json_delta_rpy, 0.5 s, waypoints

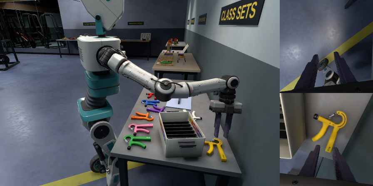R 456 -629 112, -15 -18 -97, 87 -48 -5, 34. L 330 480 208, 0 0 -100, 81 -59 0, 40. Base. Camera -163 -1005 606, 40 82 -40, 90 -44 -1

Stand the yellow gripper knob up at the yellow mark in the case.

{"right": {"position": {"x": 14.8, "y": -9.5, "z": -58.2}, "rotation": {"roll": -3.0, "pitch": -1.7, "yaw": -8.4}}, "left": {"position": {"x": 0.0, "y": 0.1, "z": 0.1}}}
